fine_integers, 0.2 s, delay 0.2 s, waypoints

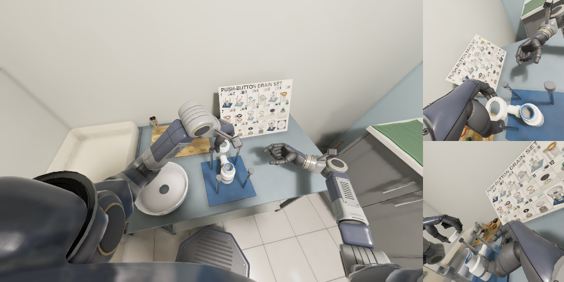R 477 -150 151, -42 90 -14, 90 43 0, 28, tips 15 17 124, 15 76 125, 7 44 74, -10 40 66, -22 39 59. L 436 48 228, 0 0 -100, -91 41 0, 48, tips 15 -14 124, 24 -77 125, 6 -78 125, -11 -42 56, -22 -42 51. Base. Head 13 52. Camera 107 16 664, 60 14 -79, 23 -97 0
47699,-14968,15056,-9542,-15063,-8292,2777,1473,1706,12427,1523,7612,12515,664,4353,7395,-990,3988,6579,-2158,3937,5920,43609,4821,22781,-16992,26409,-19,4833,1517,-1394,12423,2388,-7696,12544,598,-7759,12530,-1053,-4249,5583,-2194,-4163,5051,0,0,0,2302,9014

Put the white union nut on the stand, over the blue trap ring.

47681,-15009,15043,-9549,-15066,-8291,2736,1484,1689,12491,1524,7635,12488,663,4354,7406,-990,4076,6516,-2160,3949,5912,40047,996,18807,-17081,26401,28,3280,1607,-2793,12230,2302,-7033,12455,599,-6890,12312,-987,-4172,5650,-2111,-4085,5109,-14,-13,0,2302,9009
